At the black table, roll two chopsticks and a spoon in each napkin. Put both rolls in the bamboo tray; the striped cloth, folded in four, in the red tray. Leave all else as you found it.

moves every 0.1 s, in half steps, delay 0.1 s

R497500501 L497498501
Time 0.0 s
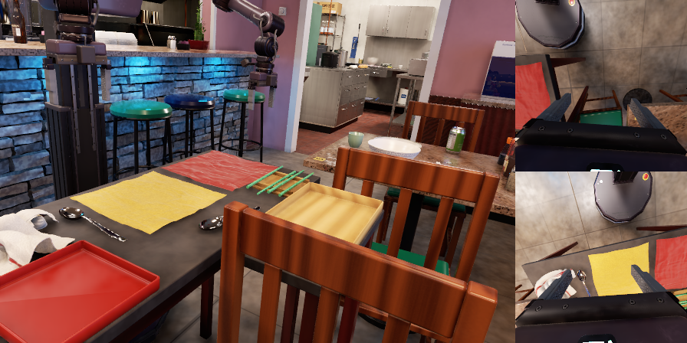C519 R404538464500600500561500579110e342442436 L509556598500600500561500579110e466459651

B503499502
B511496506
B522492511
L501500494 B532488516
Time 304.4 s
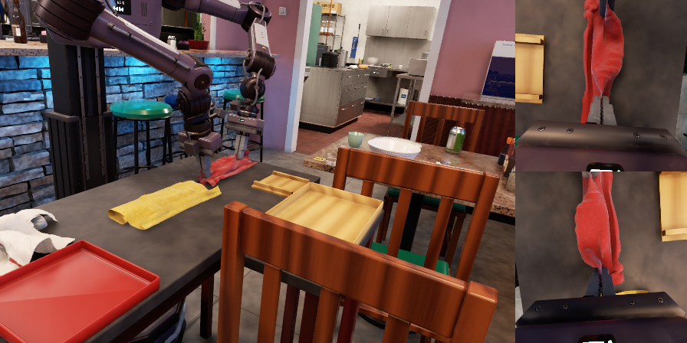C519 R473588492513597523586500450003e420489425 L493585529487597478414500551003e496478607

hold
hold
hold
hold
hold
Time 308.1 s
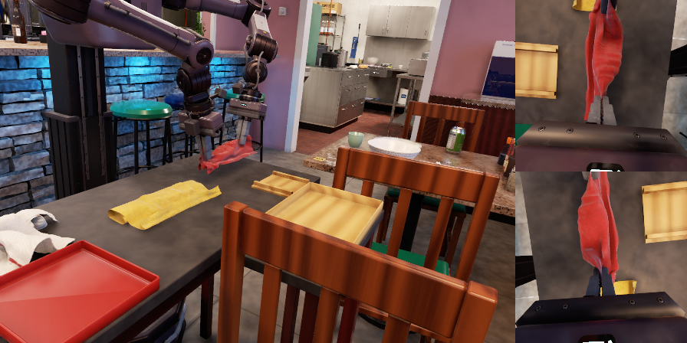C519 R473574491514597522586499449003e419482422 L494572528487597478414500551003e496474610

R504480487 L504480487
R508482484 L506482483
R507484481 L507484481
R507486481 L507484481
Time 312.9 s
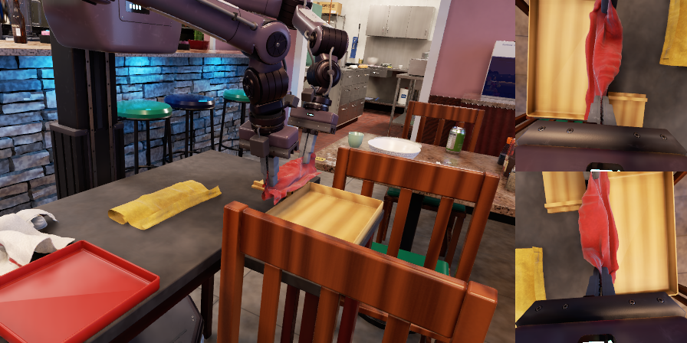C519 R516568434513597522586500449003e444476385 L537566470486597478414500551003e525473553

R531504473 L531506473
R530510475 L530508475
R529514477 L530512475
R529516474 L530516475
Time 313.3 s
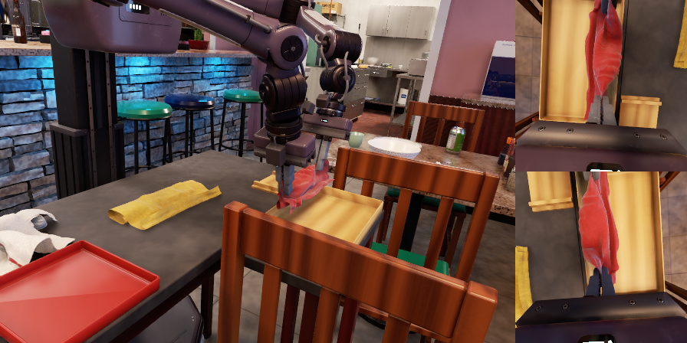C519 R523570428513597522586500449003e447476388 L544568464487597478414500551003e527474545

R528518476 L529518477
R529518477 L529518477
R529520477 L529520478
R524522478 L526522479
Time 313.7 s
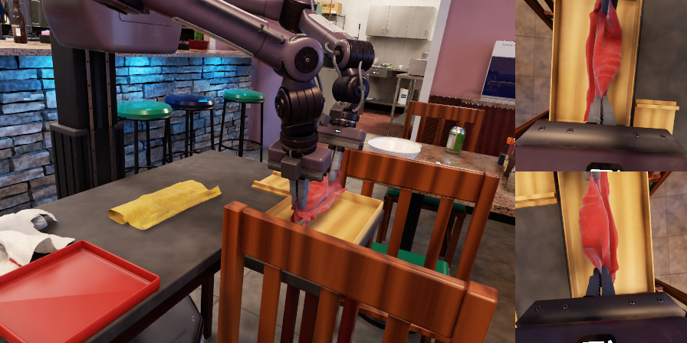C519 R531575422513597522586500449003e453479395 L552574458486597478414499551003e526477533

R519524485 L520524483
R512524490 L512524488
R505516494 L506516496
R501506498 L501506498
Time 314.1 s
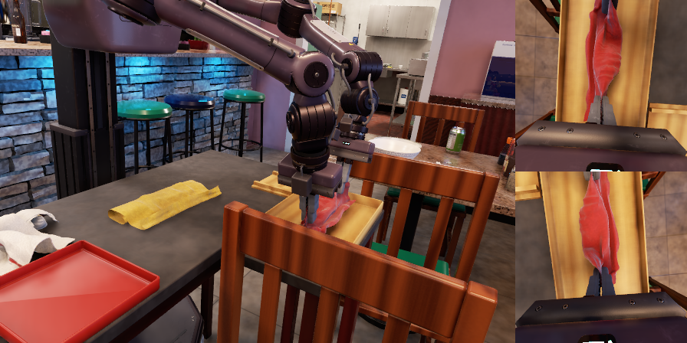C519 R535580419513597522586500449003e456481400 L556579455486597478414499551003e525479527

L497500501
hold
L497498501
R496498500
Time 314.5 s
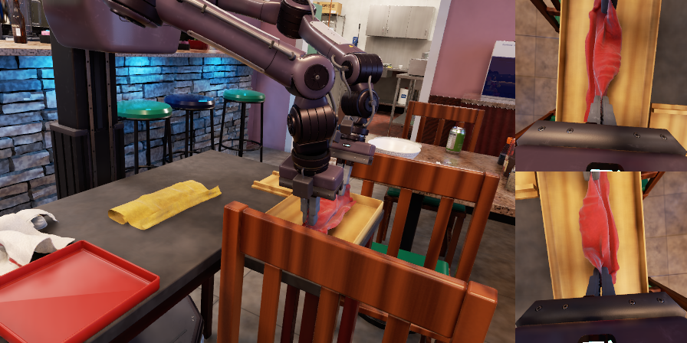C519 R535581419514597522586500449003e457482401 L556579455487597478414500551003e525480526

hold
R496498500500498500500
hold
hold
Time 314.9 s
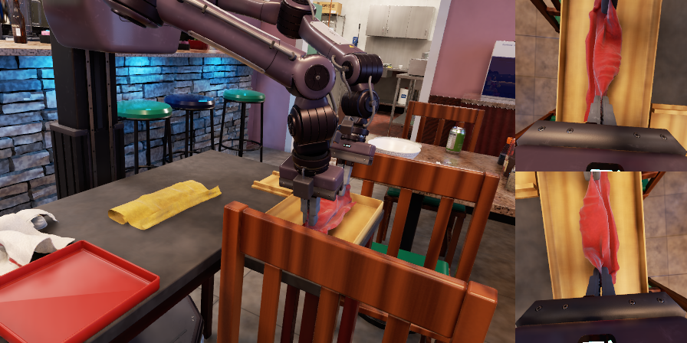C519 R535581419513597522586500450003e457482402 L556579455487597478414500551003e525480526

R496498500 L497498501
R496500500 L497500501
R498504499 L501504498
R502508496 L504508497
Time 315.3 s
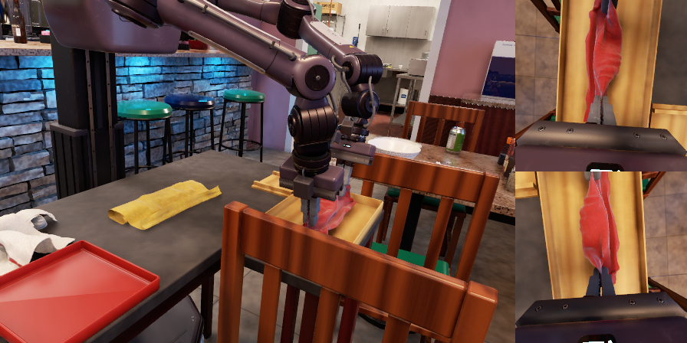C519 R535581419513597522587500450003e457482402 L557580455487597478414500550003e525480526

R503510495 L504510496
R503510495500500500500 L504510496499500497500
R505508494 L507508495
R508506493 L510506494
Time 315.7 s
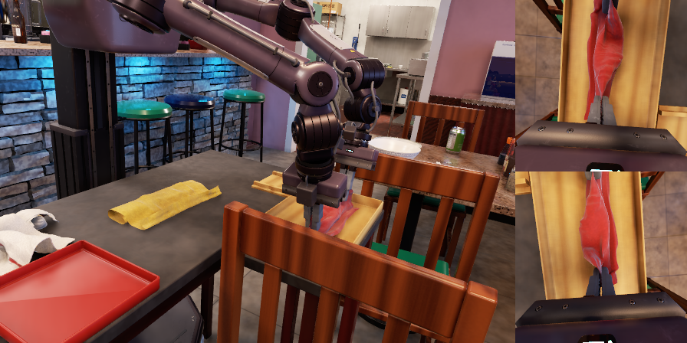C519 R537584417513597522587500450003e459483406 L558582454488597477414501550003e524481523

R508504493 L511506492
R509504491499500497500 L511506492499500497500
R509504491 L512506493
R508502493 L510506494499500497500
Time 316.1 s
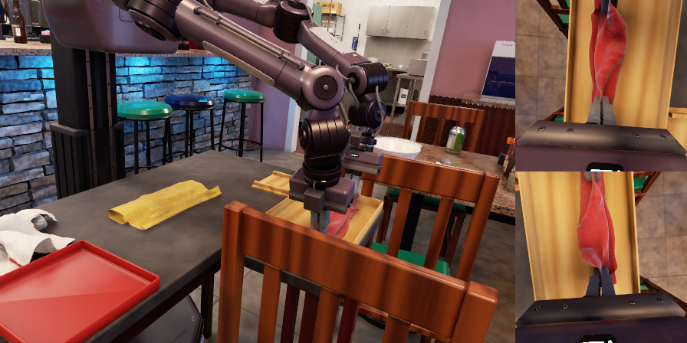C519 R541586415514597522587499450003e462486414 L562584452488597477414502551003e522483517

R508500493497500496500 L510506494
R508500493 L510506494499500497500
R504502491 L508504493
R501502494 L505504494
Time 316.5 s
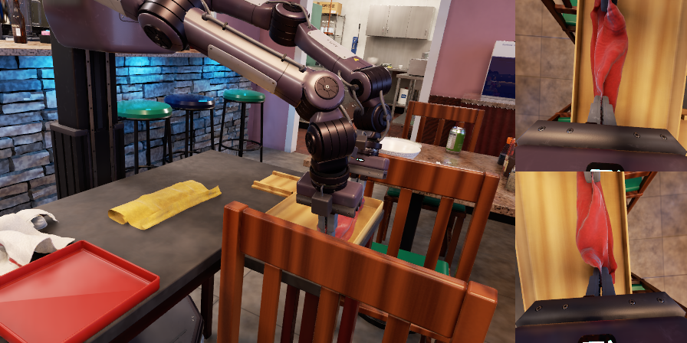C519 R544586414515597521587498450003e464490423 L565586450490597476414503551003e520485511

R497502496499500497500 L501502498e487504476
L497498501e495498491
R494500499 Le495502493
hold
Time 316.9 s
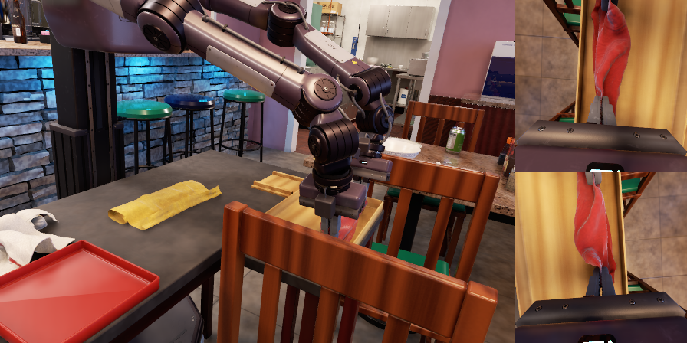C519 R546587413516596521587497451003e464491424 L567587449490597476414503551003e518485507

hold
hold
hold
hold
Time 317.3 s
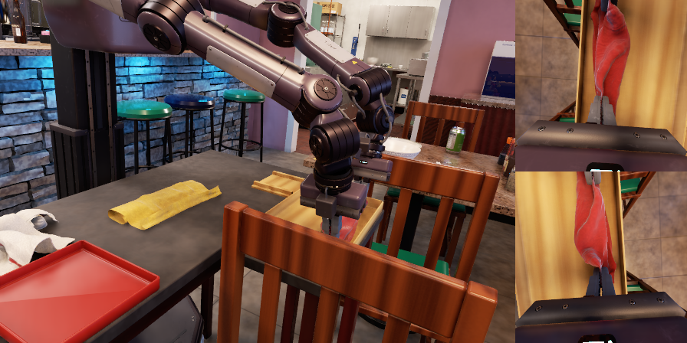C519 R546587413516596521587497451003e464491424 L567587449490597476414503551003e518485507

L493498505
L490498506
hold
hold
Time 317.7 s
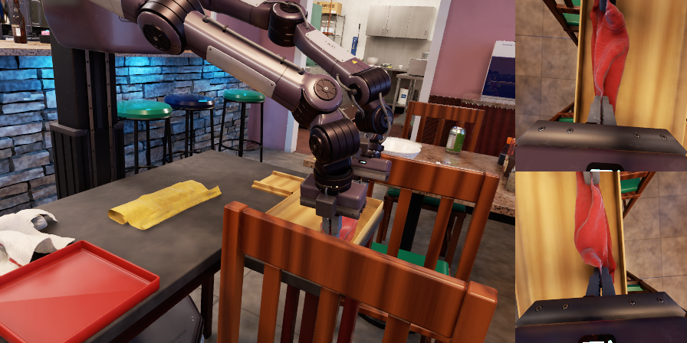C519 R546587413516596521587497451003e464491424 L566587449490597476414503551003e519485508

hold
R491496500
hold
hold
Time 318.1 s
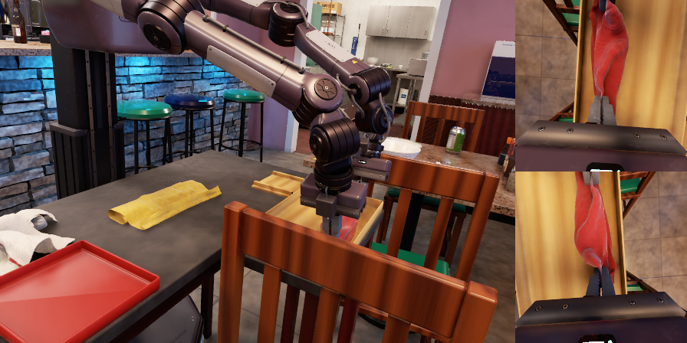C519 R546586413516596521587497451003e464491424 L566587449490597476414503551003e519485509

hold
hold
R490496502
hold
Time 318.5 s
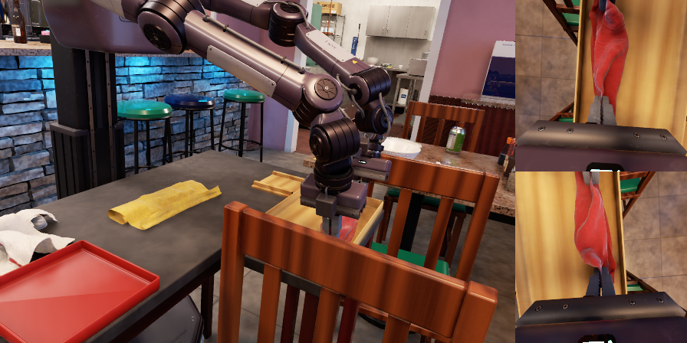C519 R546586413516597521587497450003e464491424 L566587449490597476414503551003e519485509

hold
hold
hold
hold
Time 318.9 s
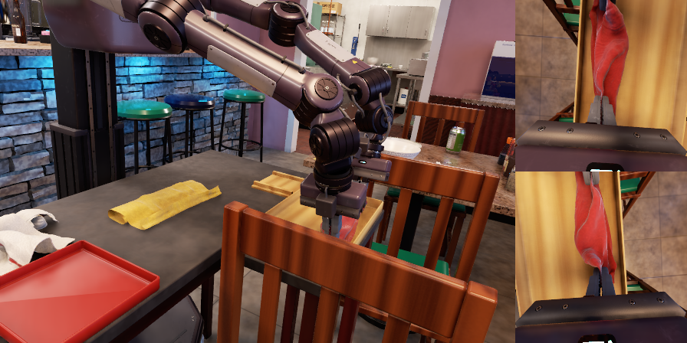C519 R546586413515597521587497450003e464491424 L566587449490597476414503551003e519485509

hold
hold
R490496502500500500513 L494498504498500499514
hold
hold
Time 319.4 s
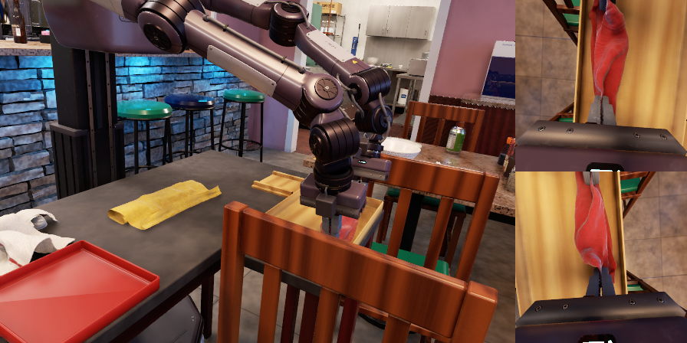C519 R546586413515597521587497450003e464491424 L566587449490596475414504550003e519485510

L495496502
hold
hold
hold
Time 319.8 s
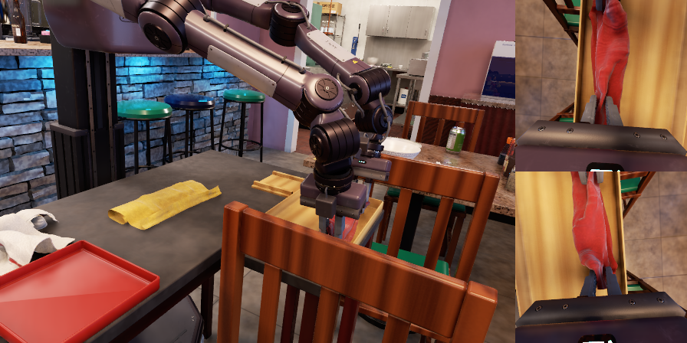C519 R546587413515597521587497450016e464491424 L566587449490596476414504551017e519484510

hold
hold
hold
R489496499 L494496504
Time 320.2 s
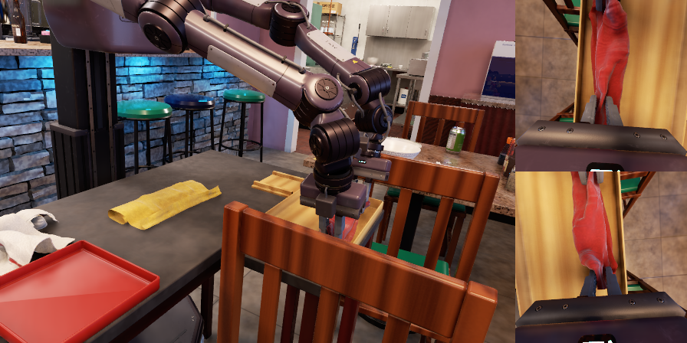C519 R546587413515597521587497450016e464491424 L566587449490596475414504551017e519484510

R487496498e500492487 L492492503
R486488497498502499500e503480477 L492480503
R482474500e500474469 L489472504502500501500
R479464503500502500500e497468456 L488466505
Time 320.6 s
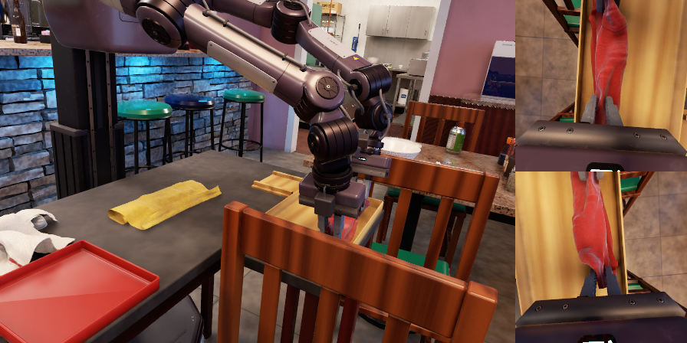C519 R545585413516597520586496450016e464488421 L566584450490596476414504551017e520483512

R475462505e488468447 L486464506
R475462505e485472450 L482464509
R474466507e486480460 L479466512
R471470510e485484463 L477468511
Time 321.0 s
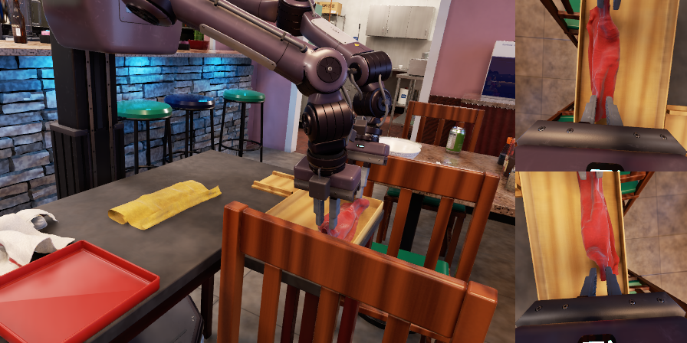C519 R542577413516597520586496449016e461480408 L563577451490597476414503551017e524478518

R470472512502500501500e483484467 L474472512502500501500
R468476511 L471474513
R468476511502500501500 L470476512501500503500
R466478510503500504500 L467478513
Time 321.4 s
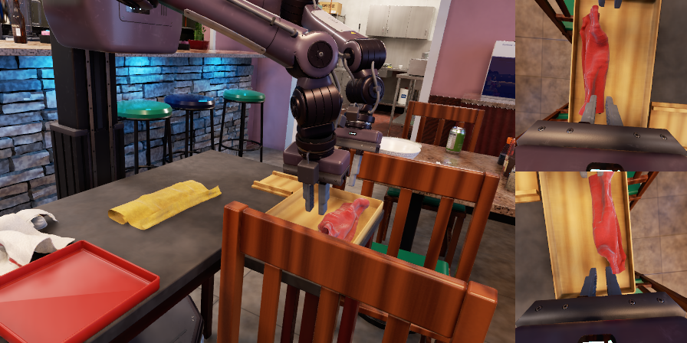C519 R535571416516597521586497449016e454475396 L557571454489597477414502550017e526473528

R466478510 L468478511501500503500
R471480510 L472480511
R475482510501500503500 L475482510501500503500
R481488506 L481488506
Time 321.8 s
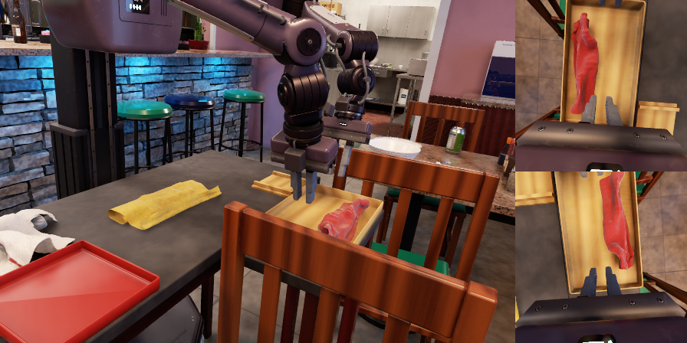C519 R530567418514597522586499449016e451473391 L552567456488597477414501550017e527471532

R489494504 L489492504502500501500
hold
R497498501
hold
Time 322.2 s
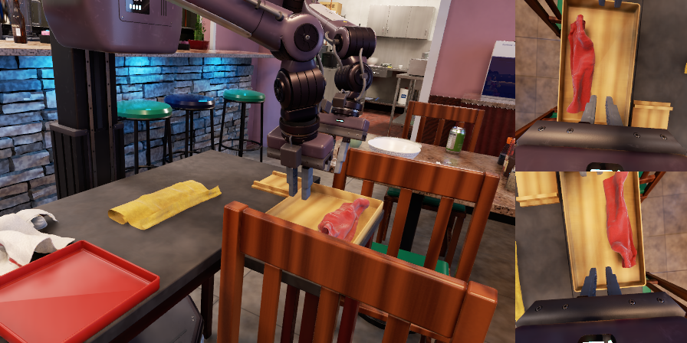C519 R528566418513597522586500449016e450472390 L551566456487597478414500550017e527470534

hold
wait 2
L501498498
hold
hold
